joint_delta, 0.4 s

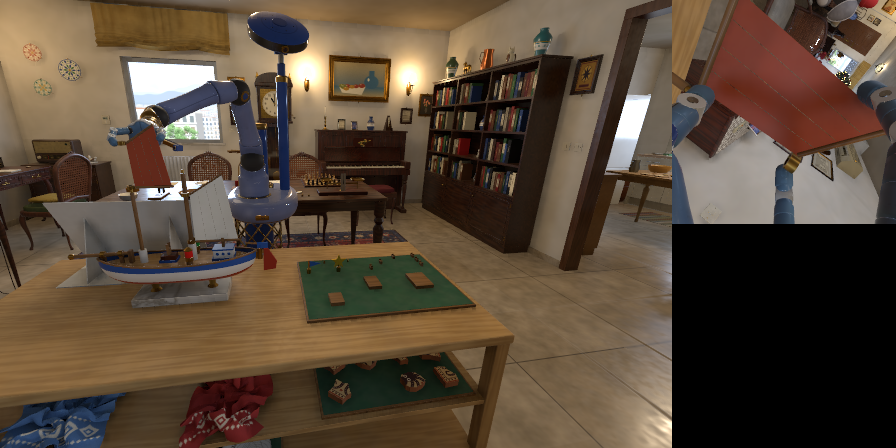R joints 0 29 -47 95 -74 -53 75, 699 -256 431, 94 5 -34, 34 2 94, 113, tips 0 -72 147, 66 36 146, -39 23 146. Torso joints 577. Base. Camera 1617 100 507, -93 19 -31, 19 98 2

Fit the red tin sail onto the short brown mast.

R498501502509511505489485t500500500i493498502m506500499 B500500500
